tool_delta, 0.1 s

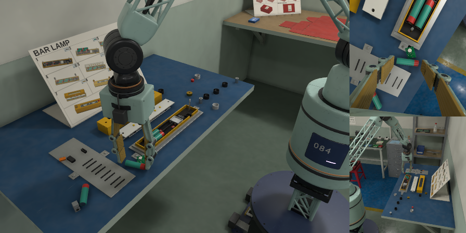R -121 586 615, 0 100 0, 95 0 -30, 78. Base. Camera 1408, 0 58 82, 100 0 0

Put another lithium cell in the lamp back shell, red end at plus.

R500500502 B500500500
